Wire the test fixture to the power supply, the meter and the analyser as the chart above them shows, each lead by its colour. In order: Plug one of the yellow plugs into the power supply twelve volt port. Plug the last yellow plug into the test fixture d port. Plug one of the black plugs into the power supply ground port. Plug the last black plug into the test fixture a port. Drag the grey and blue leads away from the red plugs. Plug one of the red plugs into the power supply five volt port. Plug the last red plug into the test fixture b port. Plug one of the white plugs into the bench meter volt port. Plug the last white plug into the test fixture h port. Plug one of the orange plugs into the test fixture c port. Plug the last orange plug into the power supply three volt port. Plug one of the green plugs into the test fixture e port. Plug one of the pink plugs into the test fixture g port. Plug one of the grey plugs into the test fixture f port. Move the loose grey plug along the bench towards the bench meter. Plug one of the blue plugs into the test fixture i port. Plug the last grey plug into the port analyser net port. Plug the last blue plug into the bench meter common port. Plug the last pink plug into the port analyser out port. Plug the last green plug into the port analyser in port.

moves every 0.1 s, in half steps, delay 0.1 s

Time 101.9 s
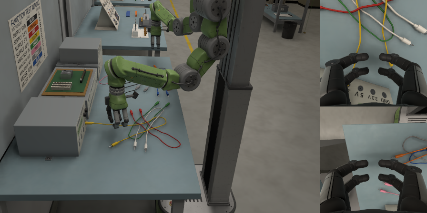C530 R500674747500600500506500400020t518482631i518518630m482518630r482482630e537619680 L467685525500600500558500419021t519518631i518482630m482482631r482518631e536640556

L520540472500468500500
L510526490500488500500
L506508497
hold
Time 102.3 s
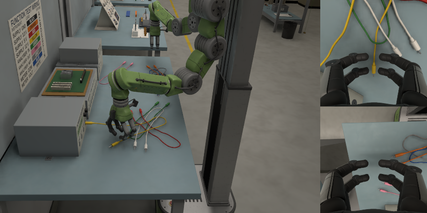C530 R499674747500600500506500400020t518482631i518518630m482518630r482482630e537619680 L470691519500600500575500434021t519518631i518482630m482482631r482518630e537642556

hold
L500516500
L500532500
L502540501
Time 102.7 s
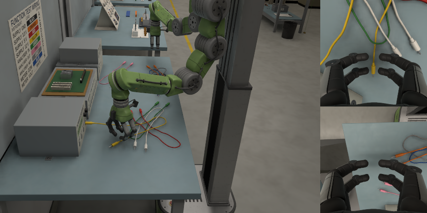C530 R499674747500600500506500400020t518482631i518518630m482518630r482482630e537619680 L470693520501600500575500433021t519518631i518482630m482482631r482518630e537643556

L503536499499500502500
L503522499
hold
hold
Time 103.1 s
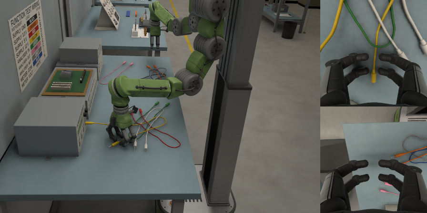C530 R500674747500600500506500400020t518482631i518518630m482518630r482482630e537619680 L470699520500600500575500433020t519518630i518482630m482482630r482518630e537644556

Li500500501
Lt500497501i500502501m500502501r500498501
Lt500495501i500504501m500504501r500496501
Li500504501
Lt500497500i500505500m500505500r500495500
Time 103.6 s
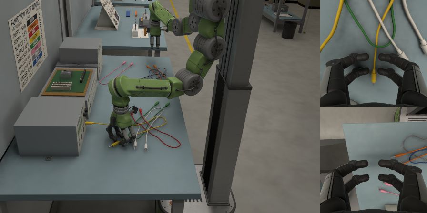C530 R499674747500600500506500400020t518482631i518518630m482518630r482482630e537619680 L470699520500600500575500433014t519514630i518484630m482485630r482516631e537644556

Lt500497500i500505500m500505500r500495500
Li500505500m500505500r500495500
L504506500t500497500i500504500m500504500r500495500
Lt500497501i500504501m500504501r500500501
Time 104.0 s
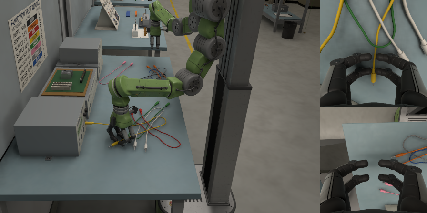C530 R499674747500600500506500400020t518482631i518518630m482518630r482482630e537619680 L470699520500600500575500433005t519511630i518490630m482490630r482511630e538644556

Lt500497501i500504501m500499501
Lt500496500i500504500m500499500r500501500
Lt500496500i500505500
Lt500496500i500505500
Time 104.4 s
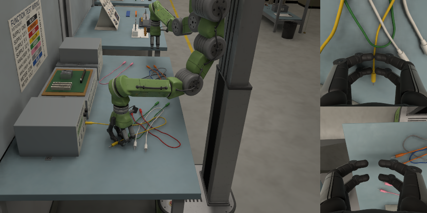C530 R499674747500600500506500400020t518482631i518518630m482518630r482482630e537619680 L470699520500600500575500433000t519508631i518493631m482490630r482511631e537644556

Lt500497498i500506497m500506497r500494497
Lt500489491i500518487m500519488r500481488
Lt500482485i500528476m500528478r500472478
Lt500480483i500530473m500529476r500472476
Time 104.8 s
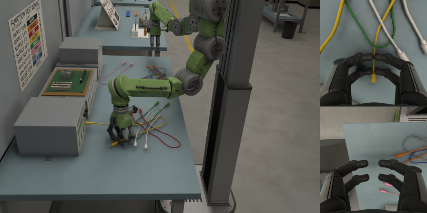C530 R499674747500600500506500400020t518482631i518518630m482518630r482482630e537619680 L470699520500600500575500433000t519507630i518494630m482492629r482508629e537644556

Lm500528477
L504502500t499481485i500529475r500473478
L504500500
L503498499
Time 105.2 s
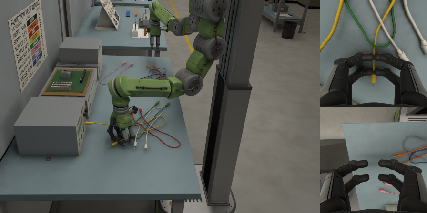C530 R499674747500600500506500400020t518482631i518518630m482518630r482482630e537619680 L470699520500600500575500433000t519506629i518494630m482493629r482508628e538644556

L503496499
L503496499t500482486i500528477m500526480r500474480
L503494499t500485489i500524482m500522485r500478485
L503484499t501488493i500519487m500517490r500483490
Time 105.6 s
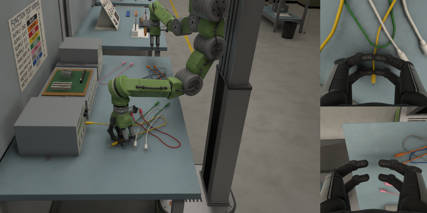C530 R499674747500600500506500400020t518482631i518518630m482518630r482482630e537619680 L470698520500600500575500433000t518507629i518494630m482493629r482508629e538644556

L503474499t500491495i500514491m500513493r500487493
L501466498t500493496i500511493m500509495r500491495
L500466500t500496497i500508495m500506497r500494497
L500478500t500496498i500506497m500505498r500495498
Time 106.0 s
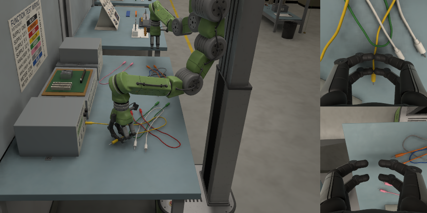C530 R499674747500600500506500400020t518482631i518518630m482518630r482482630e537619680 L470693520500600500575500433000t518507631i518493631m482492630r482508630e537643556

Li500507496
L503500499
hold
L502496501
